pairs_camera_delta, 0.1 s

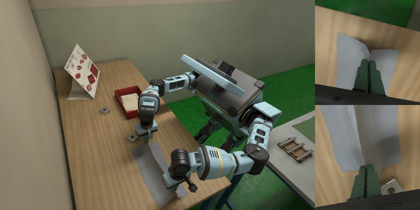R -64 198 1039, -6 78 63, -89 24 -39, 2. L 73 373 837, -6 77 63, -89 24 -39, 3. Base. Camera 1688, 6 -77 -63

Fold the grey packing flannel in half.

R: position x=+3 y=-19 z=-15 rotation rx=+0.6 ry=+0.3 rz=+0.2 grip=-1 | L: position x=+3 y=-19 z=-14 rotation rx=+0.0 ry=+0.1 rz=-0.1 grip=+1 | base forward=+0 left=+0 turn_left=+0.0
